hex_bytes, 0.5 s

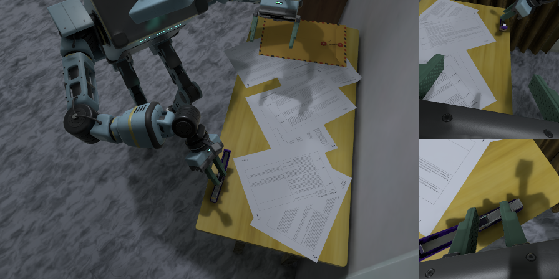R 23 922 387, 43 79 -44, -55 -16 -82, 28. L 186 746 761, -22 50 -84, -95 7 29, 110. Camera 986, 0 87 49, 100 0 0

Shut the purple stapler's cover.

82074474B4C68FBB299DB800800800800800800000
